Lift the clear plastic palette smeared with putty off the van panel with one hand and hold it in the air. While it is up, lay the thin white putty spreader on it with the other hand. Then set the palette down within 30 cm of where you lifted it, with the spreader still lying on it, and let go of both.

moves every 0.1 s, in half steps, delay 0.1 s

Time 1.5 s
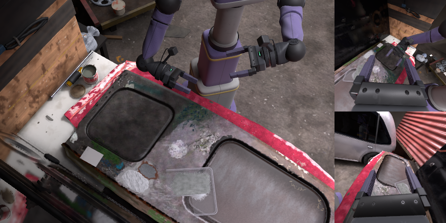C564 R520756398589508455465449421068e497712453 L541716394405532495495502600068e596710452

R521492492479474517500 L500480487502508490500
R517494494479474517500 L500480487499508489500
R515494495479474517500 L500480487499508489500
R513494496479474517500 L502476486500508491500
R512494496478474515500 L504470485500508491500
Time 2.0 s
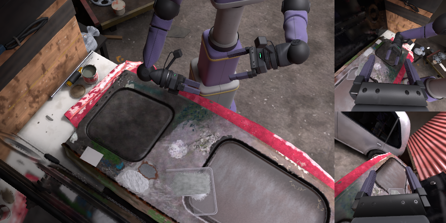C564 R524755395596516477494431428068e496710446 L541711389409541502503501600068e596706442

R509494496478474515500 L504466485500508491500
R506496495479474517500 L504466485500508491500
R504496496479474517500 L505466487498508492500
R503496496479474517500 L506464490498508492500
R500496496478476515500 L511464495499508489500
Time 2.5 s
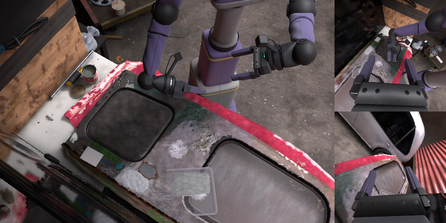C564 R526754393596528496522419445068e494708439 L541702384413549509511501599068e596698432

R496496496478476515500 L512466496499508489500
R494496496479474517500 L513466498499508489500
R493496495479474517500 L511468499498508492500
R489496492479474517500 L509474500499506494500
R488496493479474517500 L508482503499504494500
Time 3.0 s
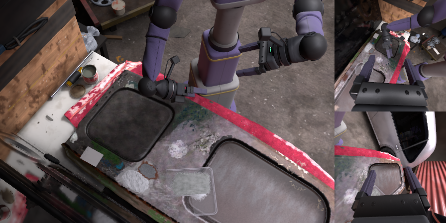C564 R524754390589544512545416470068e493706433 L544693382419557515519500598068e597690425

R485494492480474519500 L508484503499504494500e509478487
R483494493480472519500 L508484503498504496500e511476486
R480494492482472518500 L506488504499502498500e506482490
R479494488482474518500
R476492487480474519500
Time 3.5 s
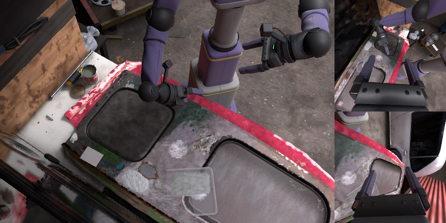C564 R518753387575561524563423499068e491702427 L545690381422560517521500598068e599685422

R472490489480474519500
R471490487482472518500
R469488486485472519500
R466486486485474519500
R465484484483474520500
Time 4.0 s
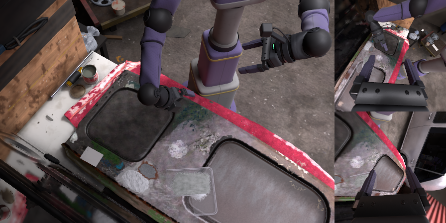C564 R510751382556577530572437529068e490697422 L545690381422560517521500598068e599685422

R463482483484474521500
R459482485486472522500
R458480483486472522500
R457476481486474522500
R455472482489474523500
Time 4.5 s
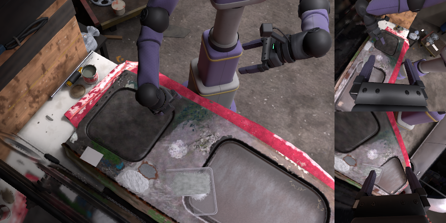C564 R498747375531590530572457555068e487692417 L545690381422560517521500598068e599685422

R451470482489474523500
R450468480490474525500
R448464481490474525500
R446460482493474526500
R446456482494474528500
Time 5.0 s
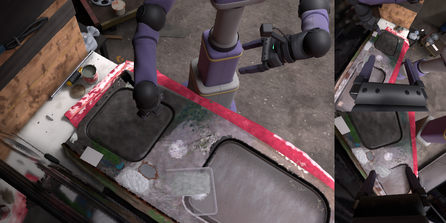C564 R483739369503597526562478575068e485685414 L545690381422560517521500598068e599685422

R445454483494474528500
R443450484495476527500
R442446486496478529500
R441442489499478530500
R442440491500478531500
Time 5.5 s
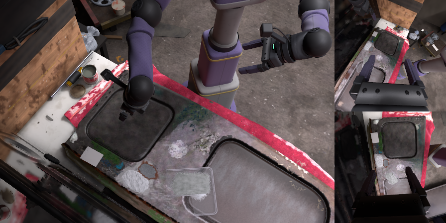C564 R466726363472594519546496588068e482678411 L545690381422560517521500598068e599685422

R442436491503478532500
R441430493504480531500
R441426498504482531500
R440424501505482533500
R442422504508484534500
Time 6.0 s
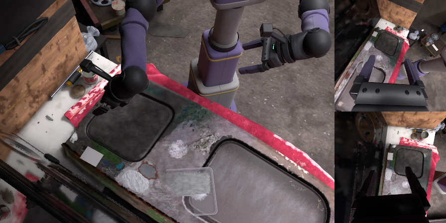C564 R449707359443581514528503596068e479670410 L545690381422560517521500598068e599685422

R448424508509488531500
R456430511510490529500
R468446511509492522500
R482468509504496513500
R493484508501500506500
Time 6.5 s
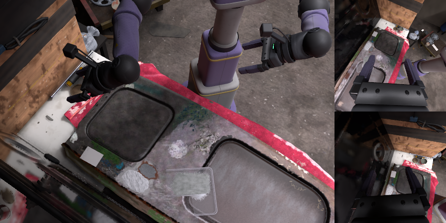C564 R436690360424563514518500598068e476664410 L545690381422560517521500598068e599685422

hold
hold
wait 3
L504498507
L504498509
hold
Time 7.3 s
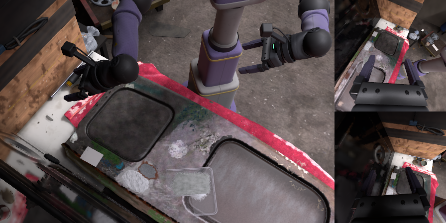C564 R435689360423562514518500598068e476664410 L545690381422560517521500598068e599685422

hold
hold
hold
R504504507e508504494 L501504506e497498495
R504510507e508512494 L503510505e496506496
R504516507e510520493 L503518505e496514496
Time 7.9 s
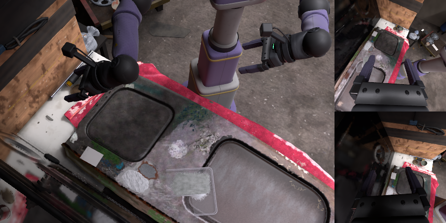C564 R436690360423562514518500598068e476664410 L545691382422560517521500598068e599686422

R504524507e510528493 L503524505e496520496
R504530507e510534493 L503530505e496526496
R504534507e510538493 L503534505e496530496
R504540507e510540493 L503540505e496534496
R504546507e510544493 L503546505e496538497
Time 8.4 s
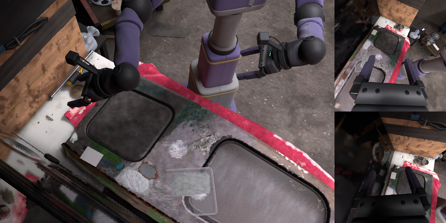C564 R436698360423562514518500598068e476672410 L545699382422560517521500598068e599694422

R504546507e510544493 L502546504e496538497
R504542507e510542493 L502544504e496536496
R504536507e510540493 L501538506e496534496
R504536507e510540493 L501536506e496532496
R504534507e507536492 L503534505e496530493
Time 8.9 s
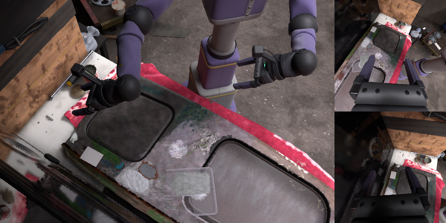C564 R436711360423562514518500598068e477685410 L545711382422560517521500598068e599706423

R504536507e507538492 L503536505e496532493
R503534505e507540492 L503536505e496532493
R503536505e507540492 L502538504e495534494
R504540507e508542494 L502540504e496536496
R504538507e508542494 L503538505e497534495
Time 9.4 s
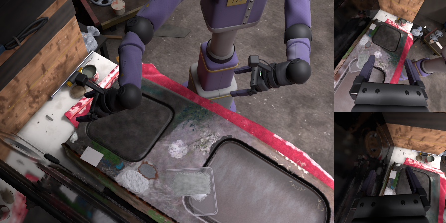C564 R436721360423562514518500598068e477695410 L545722382422560517521500598068e599717422

R504536507e507540492 L503536505e497534495
R504536507e507540492 L503536505e496534493
R503540505e507542492 L502540504e497536495
R503540505e507542492 L502540504e497536495
R504538507e505542493 L502538504e497536495
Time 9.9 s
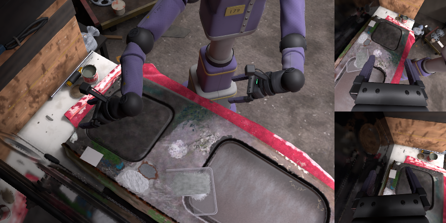C564 R436733360423562514518500598068e476707410 L545734382422560517521500598068e599728422

R502540508e506542495 L503540505e496536496
R502538508e505540493 L501538506e496534496
R503534505e507538492 L500536504e497532495
R503534505e507538492 L502536504e496534493
R503536505e505540493 L504536503e496536493
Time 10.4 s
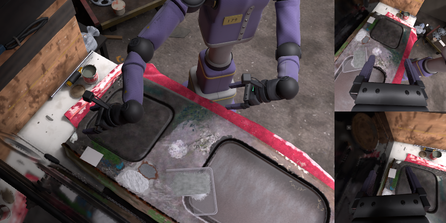C564 R435744360423562514518500598068e476718410 L545744382422560517521500598068e599739422

R504540507e505542493 L502540504e497538495
R504540507e505542493 L501540506e497536495
R503536505501498502500e505540493 L503538505e497534495
R503536505e505538493 L502536504e499534494
R503536505500500500500e505538493 L502536504e498534492
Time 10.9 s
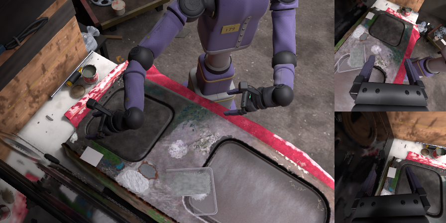C564 R436755360422561514518500598068e476730410 L545755382422560517521500598068e599751422

R503538505e507540492 L502538504e497536495
R503536505e505540493 L502536504e497536495
R503536505e505542493 L503536505e497536495
R503534505e505540493 L503534505e499536494
R504538507e505540493 L502538504e499536494
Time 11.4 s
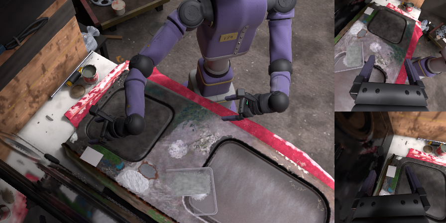C564 R436764360422561514518500598068e475741410 L545765382422560517521500598068e599762421

R503536505e504540494 L502540504e497536495
R503534505e505540493 L502536504e496536493
R503534505e504540494 L502534504e498536492
R503538505e504542494 L500538504e499538494
R503540505e505544493 L500540504e499540494
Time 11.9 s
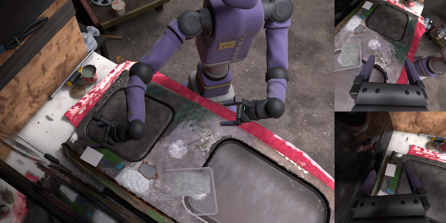C564 R436776360422561514518500598068e474752410 L545776382422560517521500598068e599774421

R503540505e504544494 L503540505e499540494
R503536505e504542494 L503538505e499538494
R503532505e504540494 L502534504e498536492
R501526506e503538492 L502526504e496534488
R501520506e503530492 L502520504e497524490
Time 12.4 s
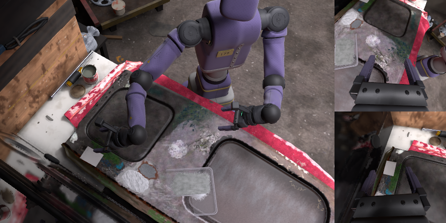C564 R436786360422561514518500598068e474764410 L545787382422560517521500598068e599786420

R503512505e505520493 L502512504e499514494
R503506505 L502506504
hold
hold
R502504504 L502504504
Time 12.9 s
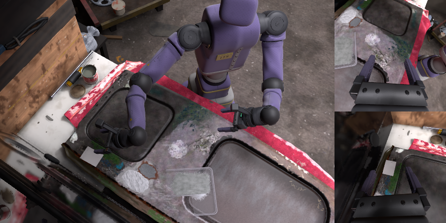C564 R436789360422561514518500598068e473768410 L545789382422560517521500598068e599790419

R502516504e507522492 L502516504e499514494
R502532504e507542492 L502534504e501534493
R504546503e505550493 L501546502e501544493
R502550504e504550494 L501550502e500544496
R501544506e504548494 L502546504e502542495
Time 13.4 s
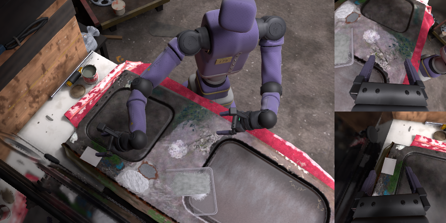C564 R436796360422561514518500598068e473775409 L545796382422560517521500598068e600797419

R503536505e504544494 L503538505e503538492
R503524505e503538492 L503524505e501534488
Re504522494 Le499516489
hold
hold
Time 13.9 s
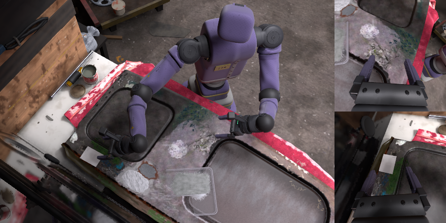C564 R436804360422561514518500598068e473786409 L545805382422560517521500598068e601807418

hold
hold
R489522496
R475546490
R466560490
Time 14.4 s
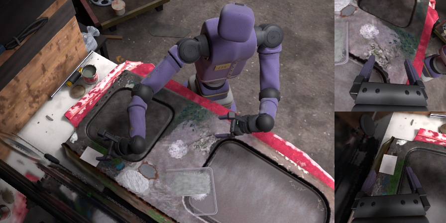C564 R434808359422561514518500598068e473786409 L546805382422560517521500598068e601807418

R464562491
R476552496
R488538504
R496528506
R501522506
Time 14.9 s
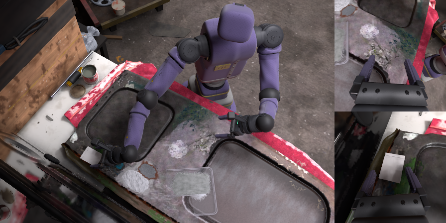C564 R426822357422561514518500598068e478789405 L545805382422560517521500598068e601807418

R503512505499500498500
hold
hold
hold
hold
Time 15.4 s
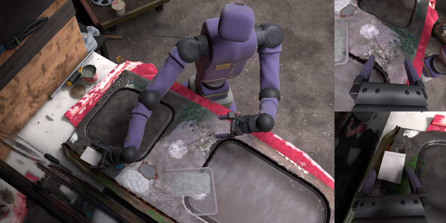C564 R426824357423562514518500598068e480789404 L545805382422560517521500598068e601807418

R503504505500500500478
hold
hold
hold
R502500508
R505484511499498498500
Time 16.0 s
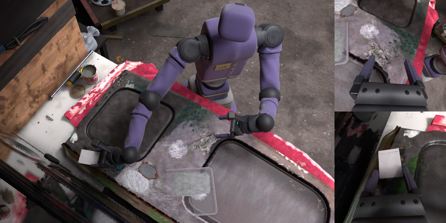C564 R426824357422561514518500598055e480789404 L546805382422560517521500598068e601807418

R507468514499496498500
R516464523500486500500
R526470530500476500500
R526476530500474500500
R520484523500480500500
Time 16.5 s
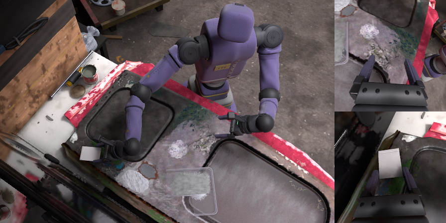C564 R428819359421561508510500600055e470789414 L545805382422560517521500598068e601807418

R512490516500490500500
hold
R502498504
hold
R503496505500498500500
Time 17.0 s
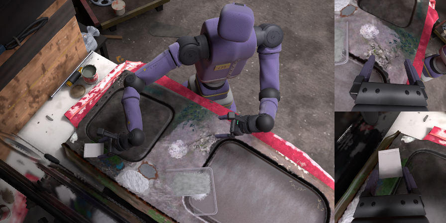C564 R432816362421562498498500600055e466787420 L545805382422560517521500598068e601807418

R501488506e503496496 L500490504e498488496
R500478504e506484495 L500478504e499472498
R502466504e508472494 L502466504e500458500
R503452505e506464495 L502454504e499448498
R503444505e506460495 L502444504e497444495
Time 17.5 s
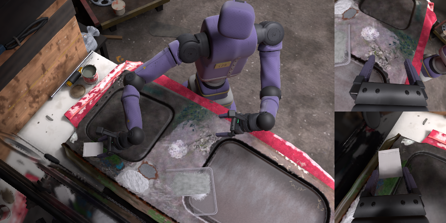C564 R432811362421562497497500600055e466782420 L545801382422560517521500598068e601802418

R502446504e506462495 L502446504e496446497
R502454504e508466494 L502456504e497450499
R503460505e508466494 L502460504e498452501
R503460505e506466495 L502460504e496452502
R500456504e508464494 L502458504e496450500
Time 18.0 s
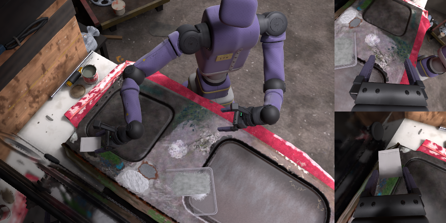C564 R432798362421562498497500600055e466771420 L545787382422560517521500598068e601789418

R502454504e508462494 L502456504e497450499
R503458505e508464494 L502458504e497450499
R503458505e508464494 L502458504e496450500
R502460504e508462494 L502458504e496450500
R502466504e510464493 L501466502e496454502
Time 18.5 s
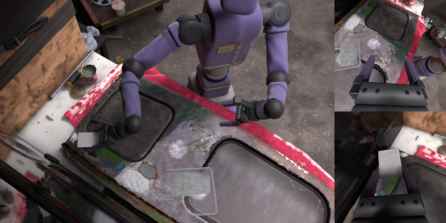C564 R432787363421562498497500600055e467760421 L545776382422560517521500598068e601776419

R503478505e508476494 L501480502e496466502
hold
hold
R502496504
hold
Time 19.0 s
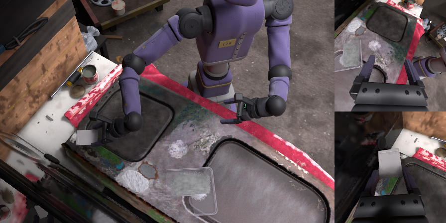C564 R432782363421562498497500600055e468754421 L545772382422560517521500598068e601770420

hold
R511500508500492500500
R519502511500480500500
R527504514500472500500
R532506515500466500500
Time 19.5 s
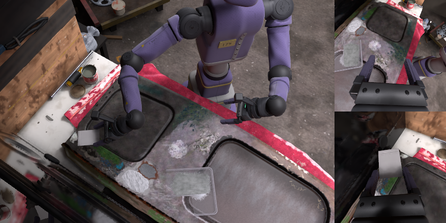C564 R434783363421561492490500599055e465753424 L545771382422560517521500598068e601770420

R534508514500464500500
R535508516499464498500
R537508515501464497500
R538508514502462499500
R537508515500462500500
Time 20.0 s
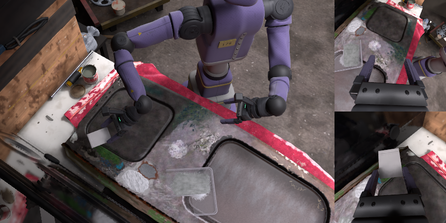C564 R443785366428561466458500591055e459739433 L545771382422560517521500598068e600770420

R537508517499462498500
R537508517501462497500
R537508517502464499500
R537508517500464500500
R537508517500464500500
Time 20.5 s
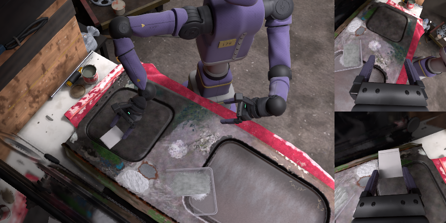C564 R453788369445561444429500570055e459723435 L545771382422560517521500598068e600770420

R539508516502462499500
R539508516500462500500
R537508517500464500500
R537508517500464500500
R538508519500464500500
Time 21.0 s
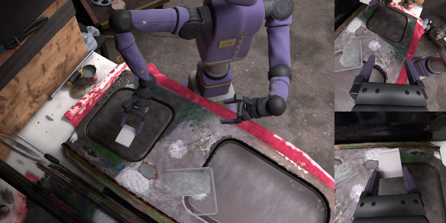C564 R463791373467561428409500541055e460718437 L545771382422560517521500598068e600770420

R540508518500464500500
R540508518500462500500
R538508519500462500500
R538508519500464500500
R539508521500464500500
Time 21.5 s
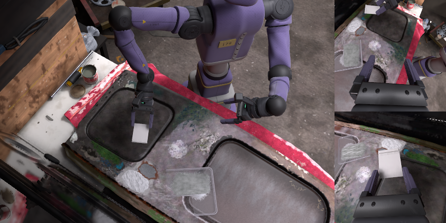C564 R474794377494561421400500507055e460717440 L545771382422560517521500598068e600770420

R539508521500464500500
R539508521499464498500
R539510521499462498500
R539510521500462500500
R539508521500464500500
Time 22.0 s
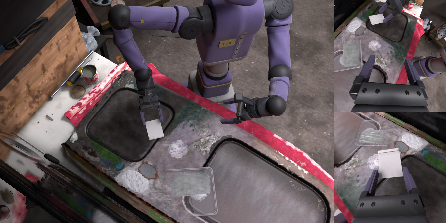C564 R485797382521561424404500473055e459719443 L545771382422560517521500598068e600770420

R539506521500464500500 L500502504
R540508523500462500500 L493516508500504500500
R540508523500462500500 L484532512500506500500
R540508523500464500500 L478546513500508500500
R540508523500464500500 L474554515500508500500
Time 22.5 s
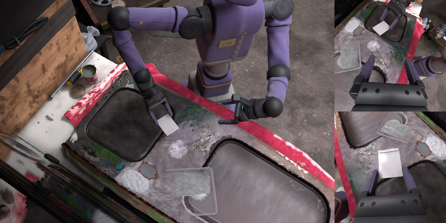C564 R495799387546561436419500441055e458722443 L543775383422560519524500597068e599771421

R541508524500462500500 L471556519499508498500
R540508527500462500500 L471558519497508499500
R540508527500462500500 L471558519500510500500
R537508526500464500500 L472556516500510500500
R529506522500472500500 L472556516500508500500
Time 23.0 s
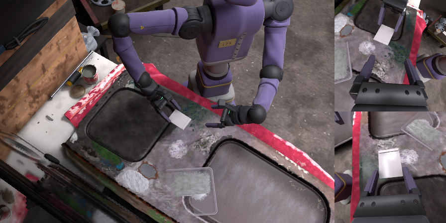C564 R505802393565562456444500417055e458724438 L535791387425560526532500595068e594776424

R521504516499478498500 L475550517500508500500
R516502514499484498500 L482538513
R512500512500490500500 L488522508497502499500
R508498507500494500500 L496510506
R503498505 L502502504500502500500
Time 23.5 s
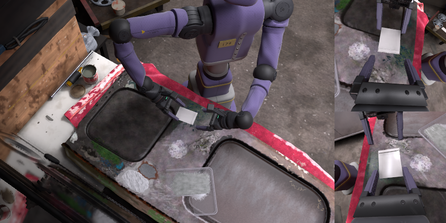C564 R510804396572561468460500408055e459726434 L529803390426560530538500593068e589777426

hold
hold
hold
hold
R503496505
R504496507 L501496502
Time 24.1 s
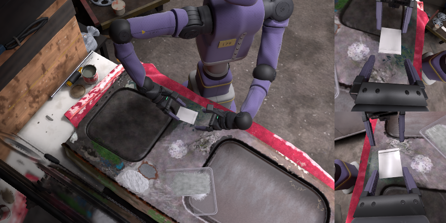C564 R511804396573561470462500408055e459726434 L528804390427561531539500592068e589777426

hold
hold
L487498509500498500500
L473498513
L471496514498498501500
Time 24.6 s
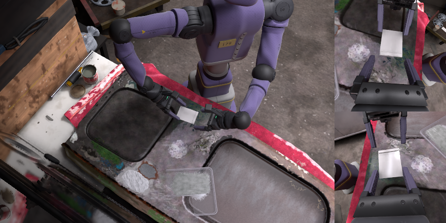C564 R511803397573561470462500408055e459726434 L526804390426560530538500593068e588777426

L475496512
L487498509
L498498505
hold
L502498504500498500478
hold
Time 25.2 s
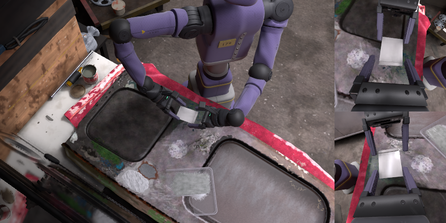C564 R511803397573561470462500408055e459726434 L521804392426560530537500593068e585777427

hold
hold
hold
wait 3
R504496507500498500513
hold
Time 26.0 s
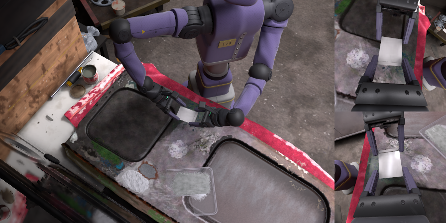C564 R511803396573561469461500408055e459726434 L521804392426560529537500593055e585778427

hold
hold
R488498508
R468496511
R469494504493506495496
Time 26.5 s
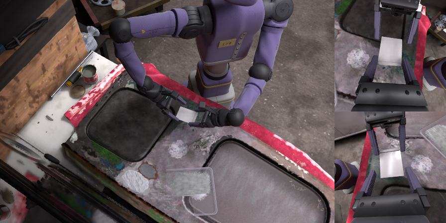C564 R510803397573561470462500408068e459725434 L521804392426560529537500593055e585778427

R491496487484514486500
R513498471480520481493 L513496500500496500500
R523498466479520479500 L535492494500488500500
R527496464477520480497 L551488490501482502500
R531496463477524480500 L559488489501478502500
